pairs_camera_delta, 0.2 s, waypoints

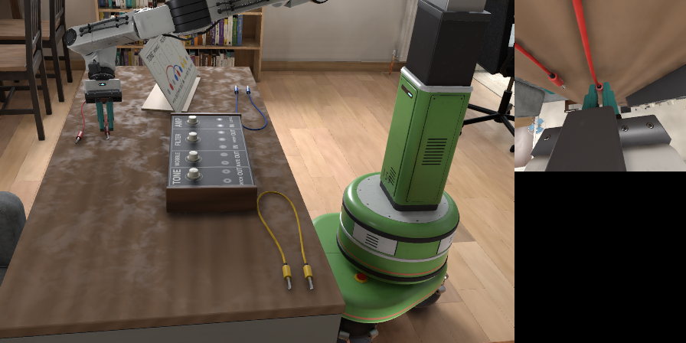R -403 -122 1389, 14 97 -18, 96 -9 27, 13. Base. Camera 655, 6 -86 -50

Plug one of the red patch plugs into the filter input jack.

position x=+25 y=-30 z=-24 rotation rx=+9.1 ry=-8.0 rz=-1.2 grip=-13 | base forward=+0 left=+0 turn_left=+0.0
